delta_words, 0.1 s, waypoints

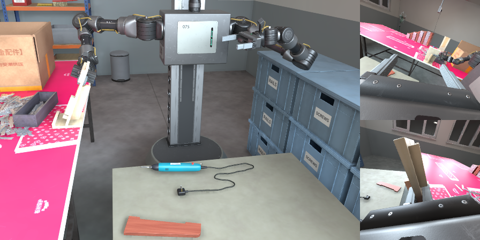R -437 459 1358, 15 10 -98, -90 -41 -18, 11. L 234 272 1395, -90 7 -42, -43 -10 90, 110. Camera 918, 1 43 91, 100 -2 0

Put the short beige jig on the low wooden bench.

R right 6 up 31 near 1 tipaway 0 close 11 L right 0
